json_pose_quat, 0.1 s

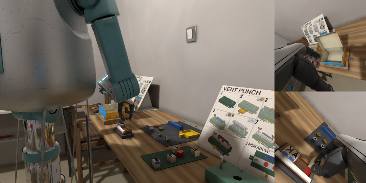R 390 -168 92, 0 0 -100, 74 -67 0, 11, tips 15 28 124, 15 63 125, 7 44 63. L 404 68 342, 0 0 -100, -100 0 0, 96, tips 15 12 123, 21 -106 124, 4 -106 125. Base. Camera -504 -581 370, 92 36 -14, 36 -93 -2
{"right": {"position": [0.390, -0.168, 0.092], "rotation": [0.001, 0.914, 0.406, -0.001], "gripper": 0.011, "thumb": [0.015, 0.028, 0.124], "index": [0.015, 0.063, 0.125], "middle": [0.007, 0.044, 0.063]}, "left": {"position": [0.404, 0.068, 0.342], "rotation": [0.001, -0.707, 0.707, 0.000], "gripper": 0.096, "thumb": [0.015, 0.012, 0.123], "index": [0.021, -0.106, 0.124], "middle": [0.004, -0.106, 0.125]}, "base": [0.000, 0.000, 0.000]}

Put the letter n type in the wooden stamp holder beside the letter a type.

{"right": {"position": [0.403, -0.145, 0.084], "rotation": [0.001, 0.923, 0.386, -0.001], "gripper": 0.000, "thumb": [0.017, 0.045, 0.120], "index": [0.018, 0.047, 0.120], "middle": [0.007, 0.044, 0.062]}, "left": {"rotation": [0.000, -0.707, 0.707, 0.000]}}
